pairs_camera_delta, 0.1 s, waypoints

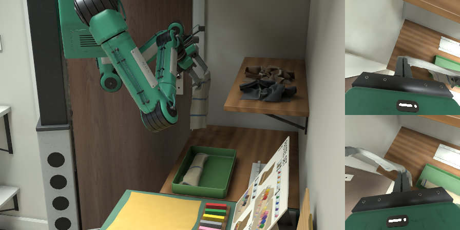R 98 -143 1876, 55 67 50, 38 33 -86, 2. L 141 -212 2047, 60 76 24, -6 35 -94, 2. Base. Camera 1629, -1 -94 -35

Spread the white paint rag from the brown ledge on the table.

R: position x=+0 y=-1 z=-1 rotation rx=-0.3 ry=+0.1 rz=-0.3 grip=-2 | L: position x=+1 y=-1 z=+1 rotation rx=+0.2 ry=-0.1 rz=-0.4 grip=-2 | base forward=+0 left=+0 turn_left=+0.0
